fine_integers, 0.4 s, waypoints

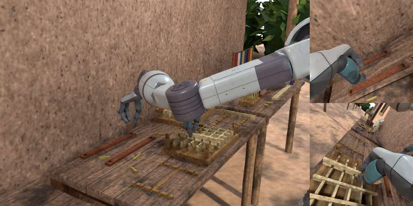R 599 23 100, 0 5 -100, 14 99 5, 0, tips 22 45 152, 25 68 155, 9 56 79. L 849 195 173, 1 0 -100, -100 -2 -1, 22, tips 21 -37 153, 30 -79 155, 6 -79 154. Base. Camera -139 1441 754, 54 -79 -30, -83 -56 0
59875,2280,9999,-2161,-31255,-716,0,2190,4533,15249,2513,6768,15490,874,5557,7883,84910,19546,17315,-22332,21987,-35,2227,2139,-3655,15294,2984,-7944,15490,580,-7900,15436,0,0,0

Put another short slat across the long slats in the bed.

59886,2257,7867,-2165,-31292,-821,34,2544,6038,14745,2761,5239,14899,860,5475,7941,84819,19503,17337,-22336,21987,-32,2259,2148,-3666,15295,2982,-7951,15488,583,-7869,15447,-5,31,-6
